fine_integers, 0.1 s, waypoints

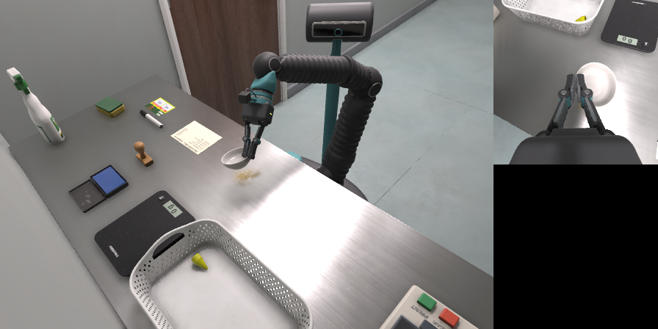R 73 -384 117, 35 -70 -62, -91 -41 -5, 2. Camera 601 -797 730, -57 43 -70, 68 73 -10
7312,-38432,11661,20758,-13830,10488,250

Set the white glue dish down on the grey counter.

6342,-36413,9132,21245,-12947,8457,9
